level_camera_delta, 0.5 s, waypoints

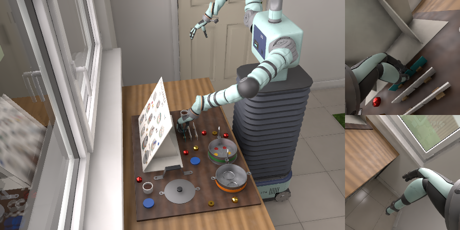R 138 896 2016, 0 100 0, -99 0 -14, 81, tips 13 -10 103, 18 89 104, 3 90 105. L 10 1118 1326, 0 100 0, 99 0 13, 0, tips 13 -33 104, 20 -45 106, 6 -45 105. Base. Camera 1954, -3 61 80, 100 4 0

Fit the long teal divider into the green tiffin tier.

R500500500 L494468538t500496499i500501499m499501499 B500500500
